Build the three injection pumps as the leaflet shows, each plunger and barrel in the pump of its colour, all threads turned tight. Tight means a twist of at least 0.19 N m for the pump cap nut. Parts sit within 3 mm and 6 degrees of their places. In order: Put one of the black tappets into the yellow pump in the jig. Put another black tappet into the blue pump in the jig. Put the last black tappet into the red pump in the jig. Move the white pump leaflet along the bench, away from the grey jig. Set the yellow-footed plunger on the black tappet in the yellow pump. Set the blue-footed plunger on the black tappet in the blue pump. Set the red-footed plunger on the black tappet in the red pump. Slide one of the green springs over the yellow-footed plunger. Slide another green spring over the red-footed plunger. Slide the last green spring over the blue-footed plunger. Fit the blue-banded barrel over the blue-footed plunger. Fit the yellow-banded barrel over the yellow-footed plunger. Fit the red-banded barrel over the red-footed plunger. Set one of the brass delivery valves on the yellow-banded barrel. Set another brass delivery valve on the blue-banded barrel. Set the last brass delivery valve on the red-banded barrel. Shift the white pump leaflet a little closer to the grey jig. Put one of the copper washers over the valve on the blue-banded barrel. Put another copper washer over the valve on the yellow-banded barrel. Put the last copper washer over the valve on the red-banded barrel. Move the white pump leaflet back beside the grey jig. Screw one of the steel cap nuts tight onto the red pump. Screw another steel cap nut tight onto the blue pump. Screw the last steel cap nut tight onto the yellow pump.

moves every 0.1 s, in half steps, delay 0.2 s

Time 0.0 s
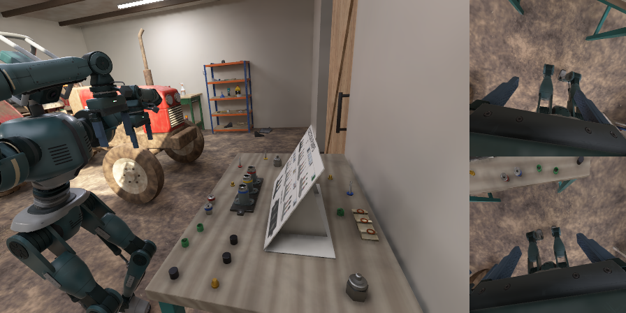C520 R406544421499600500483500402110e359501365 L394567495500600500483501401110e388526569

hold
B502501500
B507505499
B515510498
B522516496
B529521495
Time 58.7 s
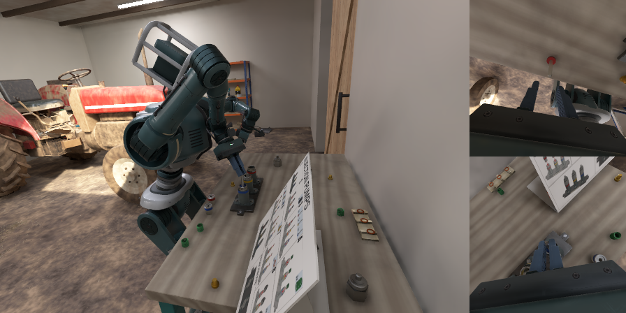C520 R500591440537582456423500436008e485497409 L498603536459591508482500402035e495549603

R500532500 L502524499501500502500
R500532500 L502520499
R501528502 L502518499
R501516502
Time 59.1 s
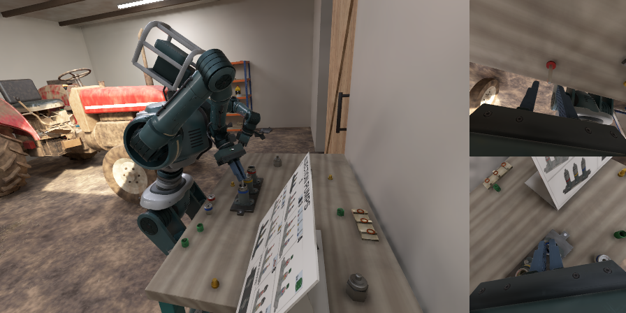C520 R500598440537582456423500436008e490501412 L498609536458590508481500402035e496550602

hold
hold
R499500498500500500513 L500500500500500500472
hold
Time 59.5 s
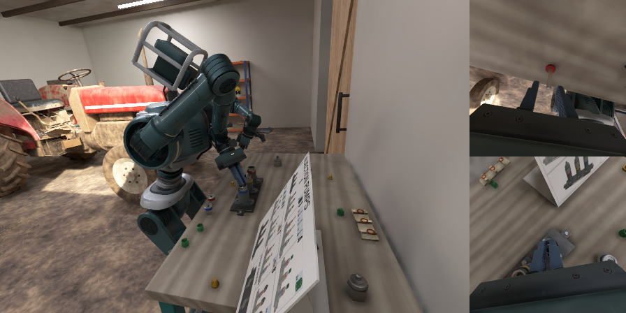C520 R500601440537582456423500436008e491503413 L499610536458590508481500402035e496550602

hold
hold
hold
hold
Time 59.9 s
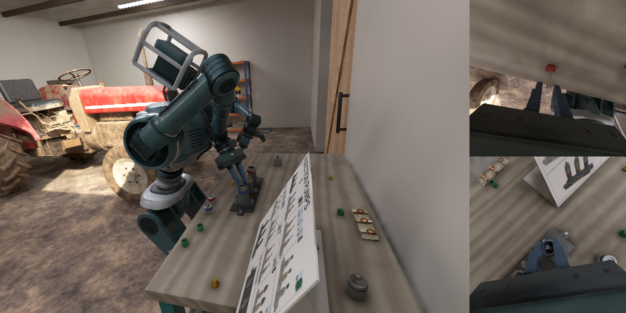C520 R500601440537582456423500436021e491503413 L499610536458590508481500402009e496550602

R500496500 L498498501
R500482500502500499500 L500482500
R500466500505500503500 L501462498
R500448494513500511500e456472429 L505438486e511480493
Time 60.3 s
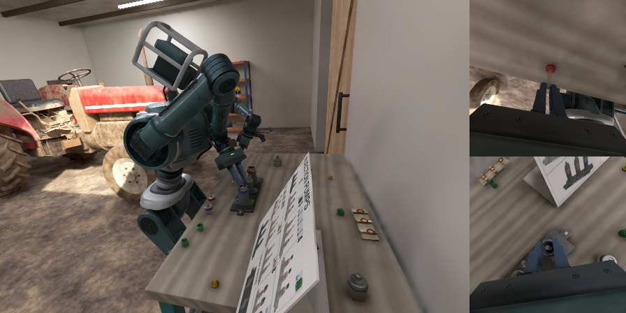C520 R500599440537582456423500436021e490502412 L498609536458590508481500402008e496550602

R502440483522500519500 L507422471
R507444467527500522500 L511420449
R514456453529500521500 L514430432
R520470443527500522500 L518444421
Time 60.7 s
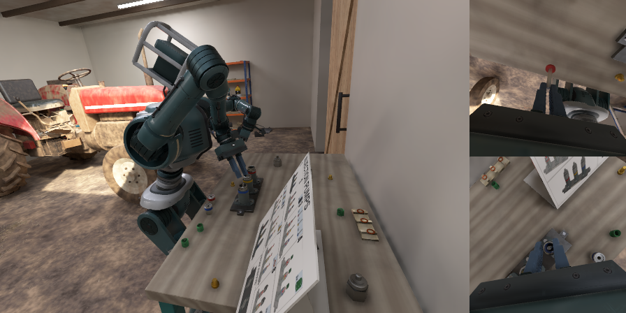C520 R500588437527591469423500436021e478498391 L500594530459591508481500402008e502545598

R520482436527500522500 L517454412
R519494433527500522500 L518464408e572466414
R519500435527500522500 L519474403e564468410
R516504446521500517500 L521482401e557474406
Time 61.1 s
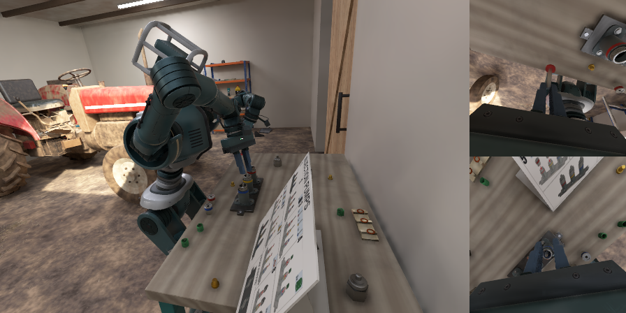C520 R504583425513598486423501436021e464509367 L503584514458591508481500402008e519539582

R512504459514500513500 L521492401e550486403
R504502478508498506500 L522504405e541492406
L520516414
R500500500 L512528445
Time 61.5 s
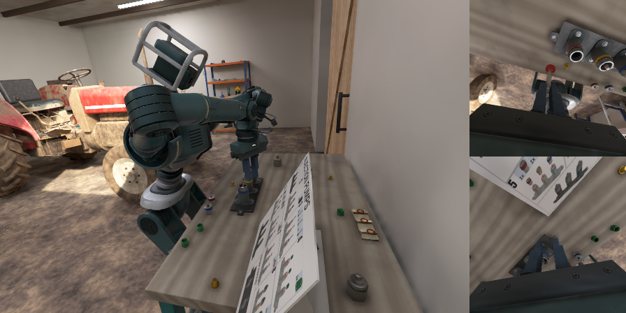C520 R507584415501600501423501436021e458517359 L508581490458590509481500402008e531535561

L504536478
L501526498
hold
hold
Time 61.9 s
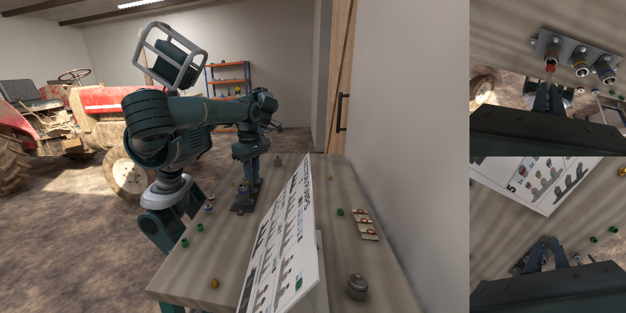C520 R507584415501600501423501436021e458517359 L510587483458590508481500402008e533537554

hold
L500500500
L500504500
L502508499
L502512501
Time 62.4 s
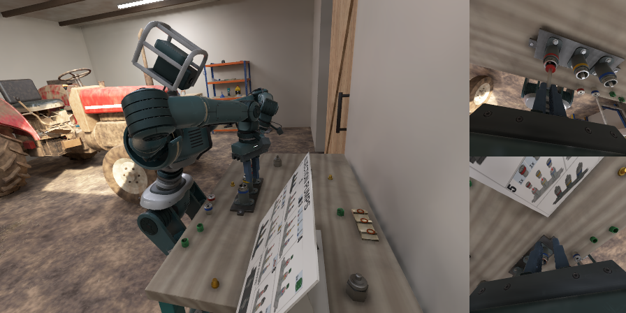C520 R507584415501600501423501436021e458517359 L510587483458591508481500402008e533538554

L502512501
L500510500
L500510500
L500508500
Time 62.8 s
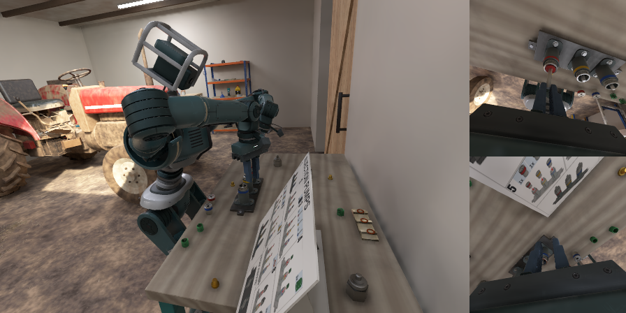C520 R507584415501600501423501436021e458517359 L510590483458591508481500402008e534539554

hold
hold
L500512500
L500524500
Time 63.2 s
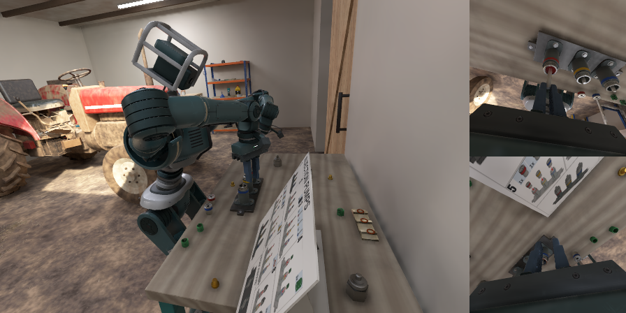C520 R507584415501600501423501436021e458517359 L510591483458591508481500402008e534539554

L498530501
L500530500
L500530500e501510498
L500528500500500500513e501504496
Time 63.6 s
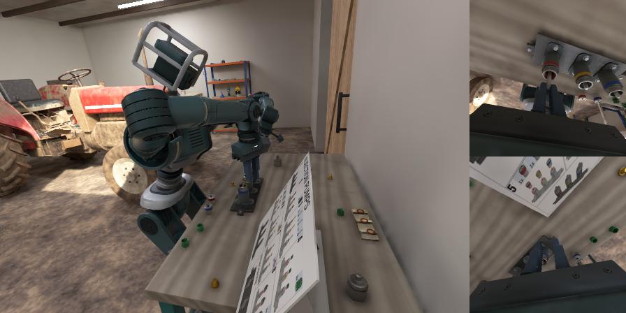C520 R507584415501600501423501436021e458517359 L510597483458591508481500402008e534542554

L500516500e501506502
Le500504500
L500500500
L500498500
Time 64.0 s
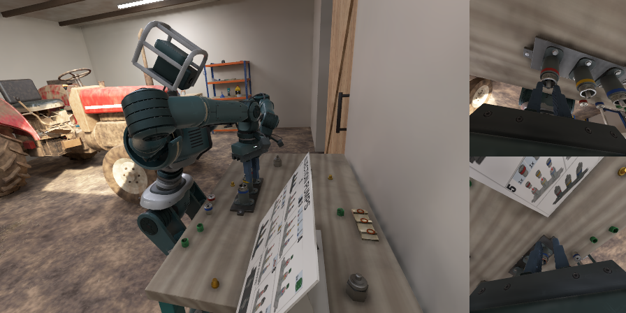C520 R507584415501600501423501436021e458517359 L510600483458591508481500402021e534544554

L500484500
L503466503499500496500
L516448514497500490500
L533436530496500485500
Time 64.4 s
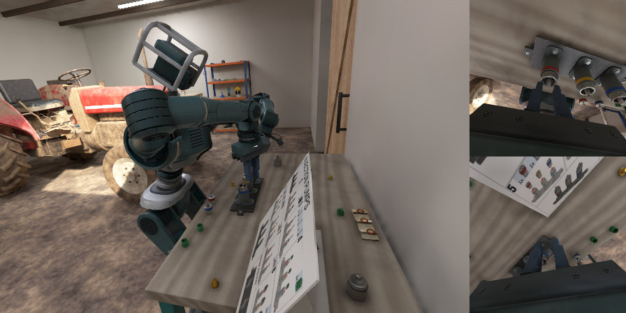C520 R507584415501600501423501436021e458517359 L511596483460591508481500402021e534542554

L549444549497500480500
L560462560496500478500e470474566
L569476568496500478500e466486572
L570484572496500478500e463496570
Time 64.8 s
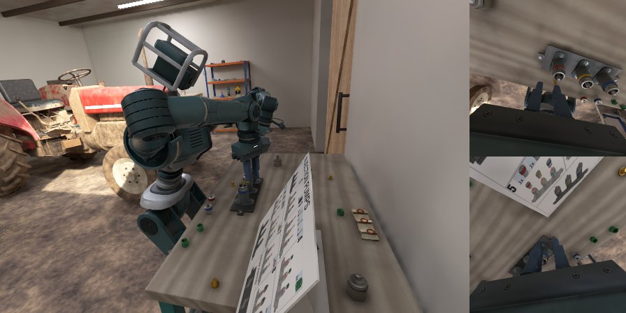C520 R507584415501600501423501436021e458517359 L520586493472596505481500402021e529535565

L570492572496500478500e462502564
L572498572496500478500
L569502570497500480500
L564504565497500480500
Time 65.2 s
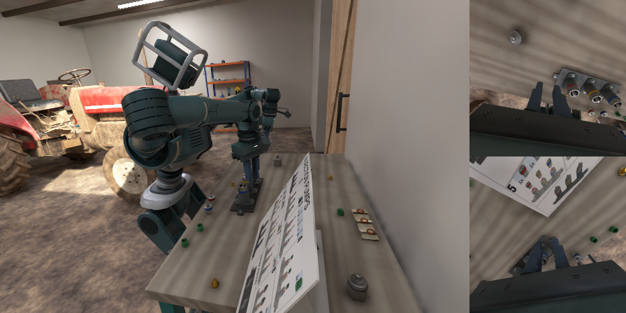C520 R507584415501600501423501436021e458517359 L537583510489599501481499402021e520536580

L549504551498500484500
L534504534499500488500
L519502518
hold
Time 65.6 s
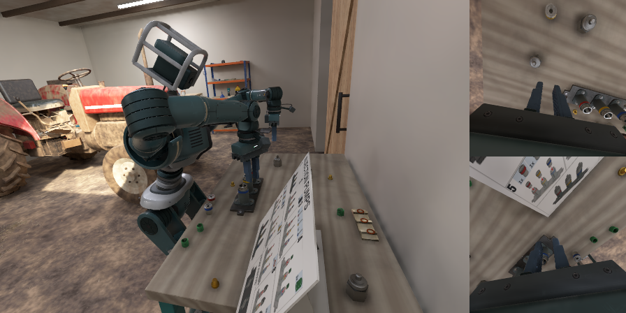C520 R507584415501600501423501436021e458517359 L546584520499600499481499402021e514539588

hold
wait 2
B500500499
B498503492
B493508479
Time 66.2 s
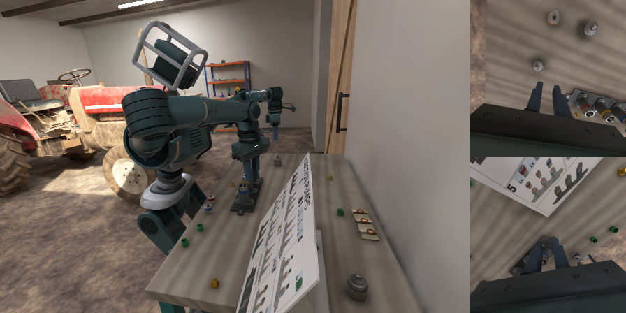C520 R507584415501600501423501436021e458517359 L546584521500600500481500402021e514539588

B488513464
B484518451
B481522440
B479526433
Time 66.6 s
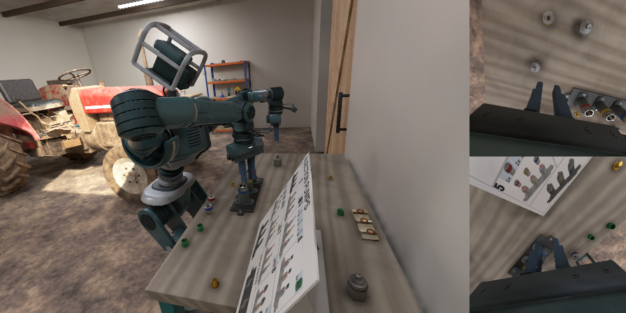C520 R499584414501600501419501442021e443517363 L547584516500600500474500404021e521539586

B478528428
B478528426
B479527429
B480525433
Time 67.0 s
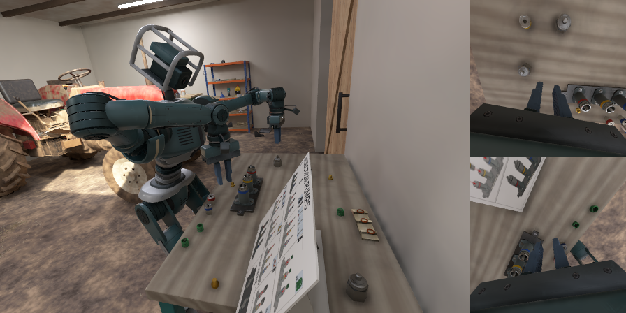C520 R476584416501600500407501462021e413517377 L546584505500600500452500412021e535539579

B483521442
B486517453
B490512467
B494507481
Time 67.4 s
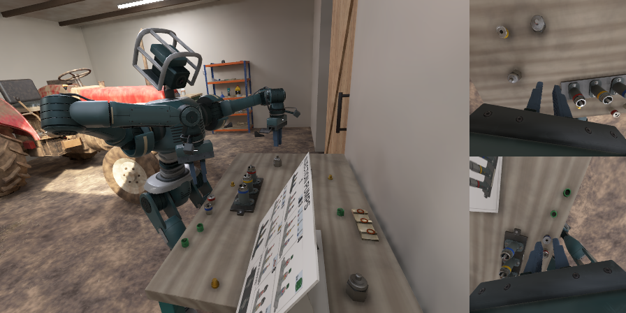C520 R459584420501600500402501479021e390517393 L543584495500600500437500422021e546539570

hold
hold
hold
hold
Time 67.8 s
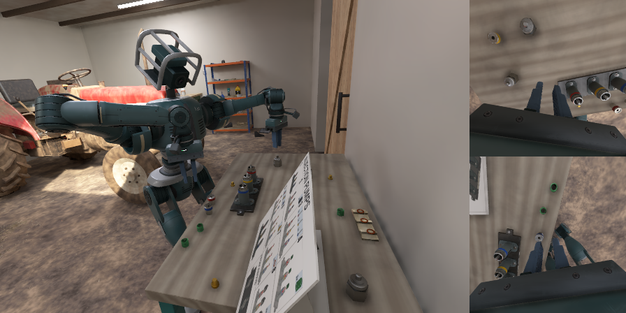C520 R456584421501600500402501483021e386517397 L543584494500600500435500424021e548539569

hold
R504512484500500500524
R509528466
R514556453
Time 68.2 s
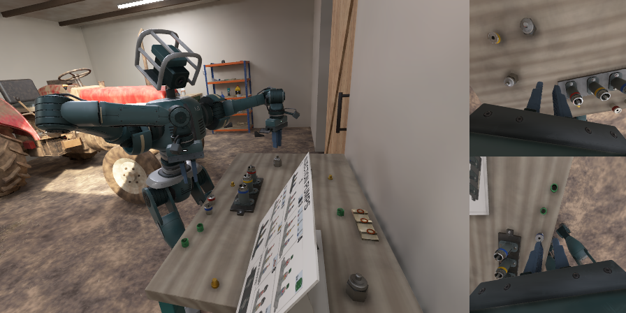C520 R456585420501600500402501482021e386517397 L543584494500600500435500424021e548539569

R514580453
R510596462e521536486
R506600476499500502500
R503582489
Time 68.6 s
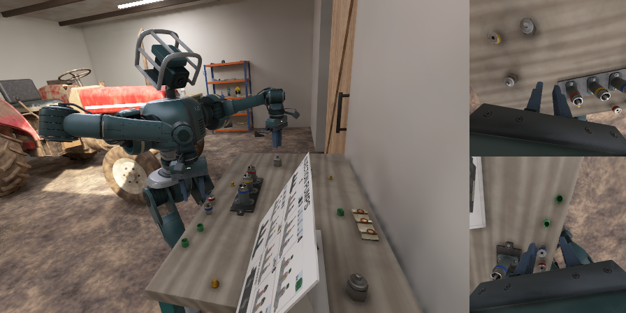C520 R459603410500600500402501483045e389524394 L543584493500600500435500424021e548539569

R501558498
R500528500
hold
R500500500
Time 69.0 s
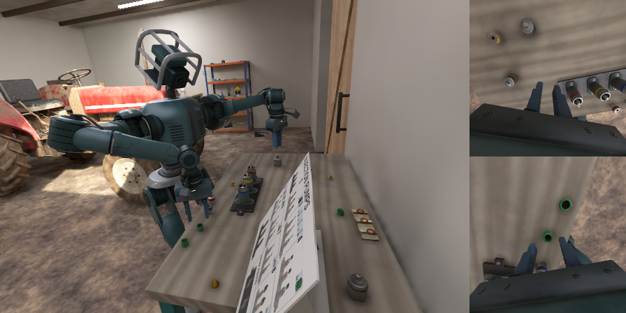C520 R459614410500600500402500483045e393530392 L543584494500600500435500424021e548539569

hold
R500502500
R499510498
R501520498
R501524498
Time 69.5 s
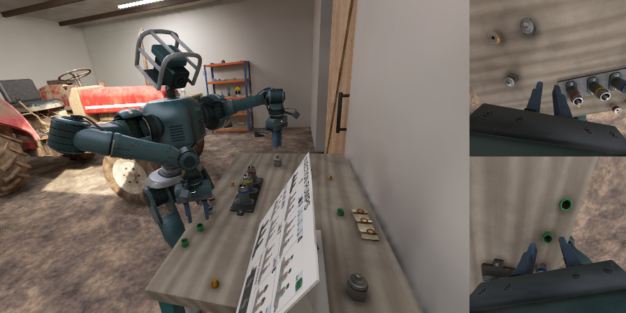C520 R459615409500600500402500483045e393530392 L543584494500600500435500424021e548539569

R501524498
R500522500e496522495
R500518500e496524495
R500510500
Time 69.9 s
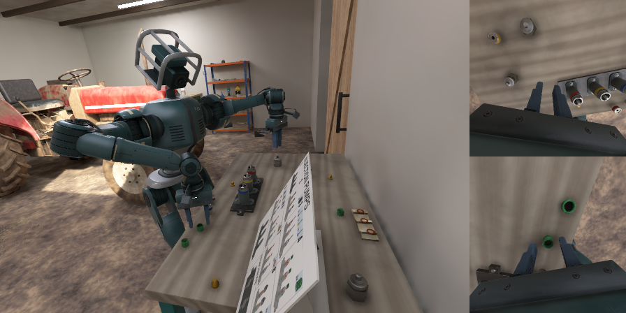C520 R460620409500600500402500483045e394533391 L543584494500600500435500424021e548539569

R500502500499500498500
R500500500
R500500500500500500473
hold
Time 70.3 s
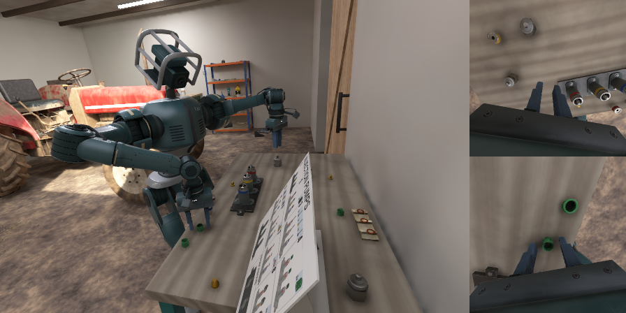C520 R460621409501600500402500483045e394535391 L543584494500600500435500424021e548539569

hold
hold
hold
hold
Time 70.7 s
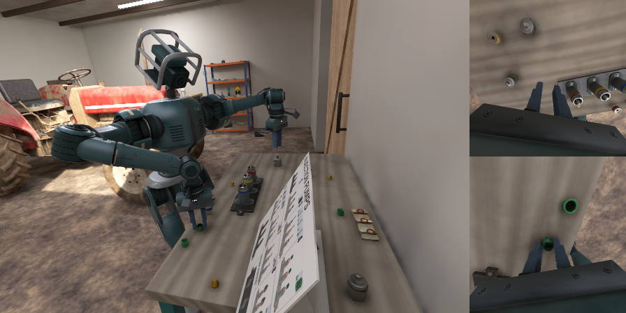C520 R460621409500600500402500483022e394535391 L543584494500600500435500424021e548539569

R500496500
R500480500500500500496
R502458501
R512434513
R522418527
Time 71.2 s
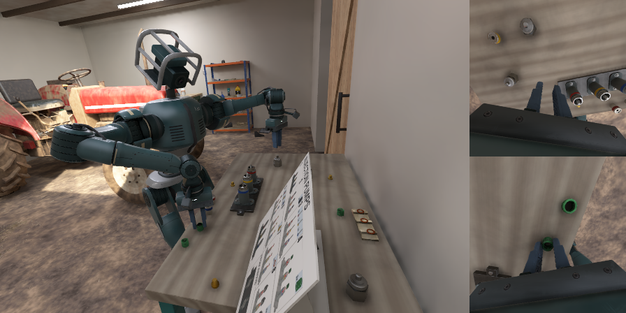C520 R460617409500600500402500483022e393533391 L543584493500600500435500424021e548539569

R537416544
R549426557e552456515
R558438567e567456519
R561450572e575464523
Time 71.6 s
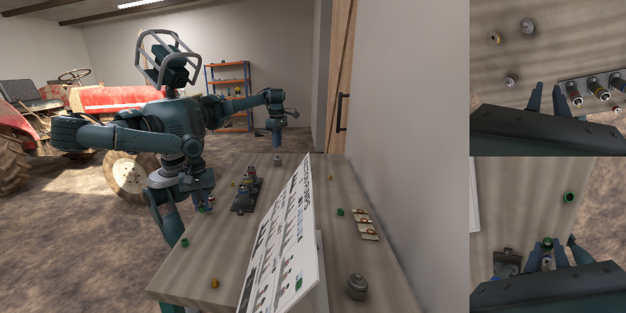C520 R467600418500600500402500483022e399525394 L543584494500600500435500424021e548539569

R564460576502500499500e580470528
R567468579e584476533
R570474580e585480539
R568480581e585486545
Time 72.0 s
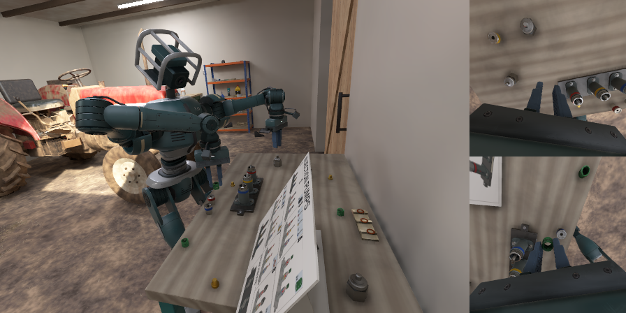C520 R479591432500600500402500483022e417518400 L543584494500600500435500424021e548539569

R570486582e584490549
R570494582e583498554
R570504580e580504557
R561514572
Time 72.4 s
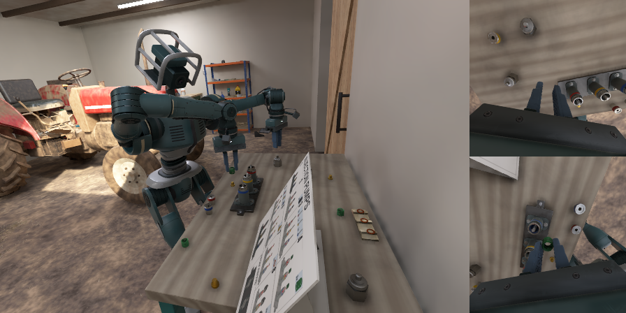C520 R494587449500600500402500483022e435516411 L543584494500600500435500424021e548539569

R542526547
R520534519
R505524503
hold
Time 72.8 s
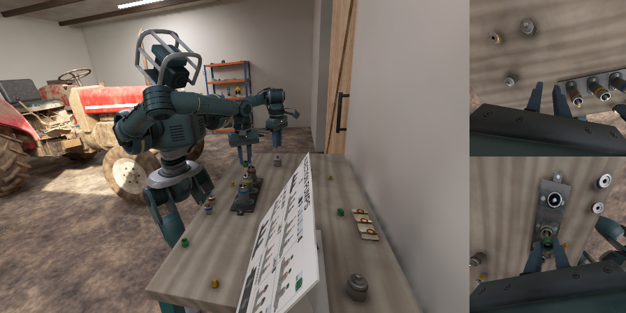C520 R505591462500600500402500483022e447519419 L543584494500600500435500424021e548539569

hold
R500500500
hold
R498504501
R498510499
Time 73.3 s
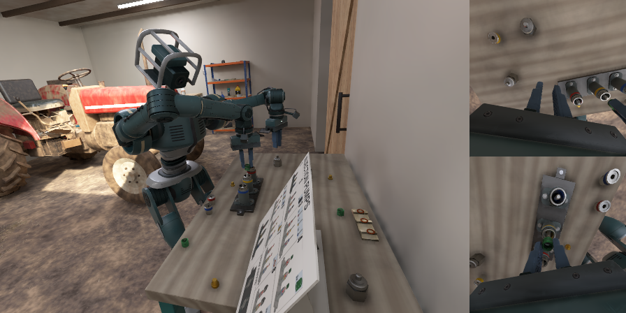C520 R505593462500600500402500483022e447520419 L543584494500600500435500424021e548539569

R498512499
R498512499
R498510499
R498510499
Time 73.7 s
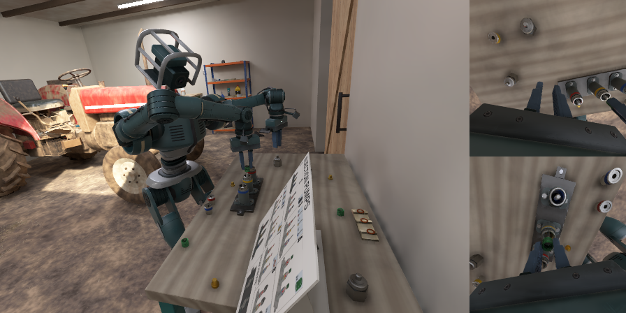C520 R505595462500600500402500483022e447521419 L543584494500600500435500424021e548539569

R500512500
R500512500
R500512500
R500510500
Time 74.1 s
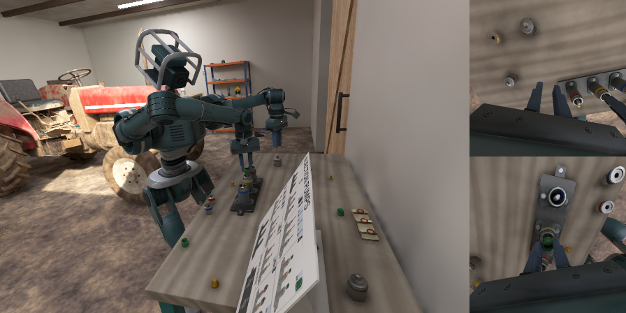C520 R504598462500600500402500483022e447522419 L543584494500600500435500424021e548539569

R500510500
R500512500
R500512500
R500512500
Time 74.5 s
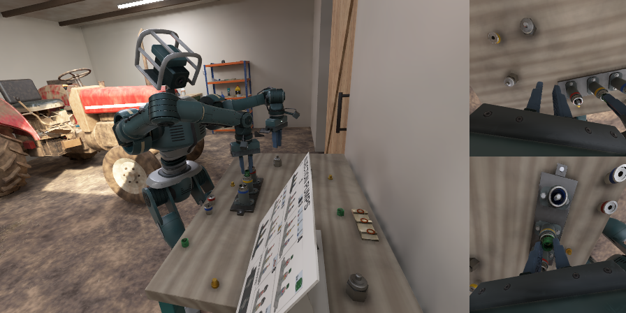C520 R504601462500600500402500483022e448523419 L543584494500600500435500424021e548539569

R500510500
hold
hold
hold
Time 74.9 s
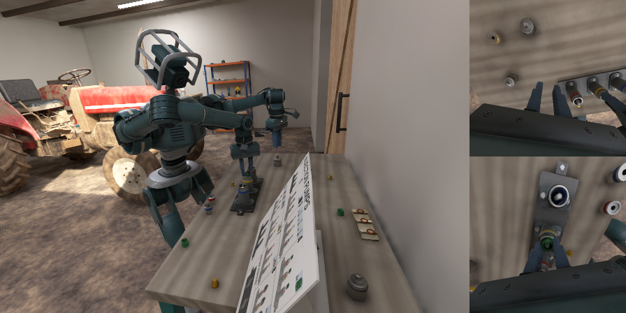C520 R504602462500600500402500483022e448524418 L543584494500600500435500424021e548539569

R500500500500500500513 L508500483498500499524
L517502462496498495500
L528502436493496491500
L537504415491496490500
L542506405491496488500
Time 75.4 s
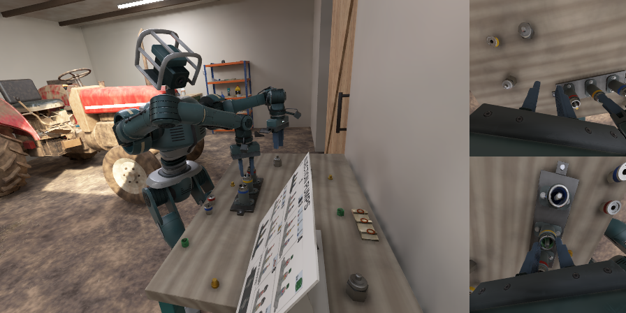C520 R504602462500600500402500483035e448524418 L545584488502600498436500424039e549538563

R500498500500500500510 L544508403488494487500
R499482498 L545508400488494485500e500494423
R493466491 L545510400488494485500e495492422
R472466464 L547510400490494486500
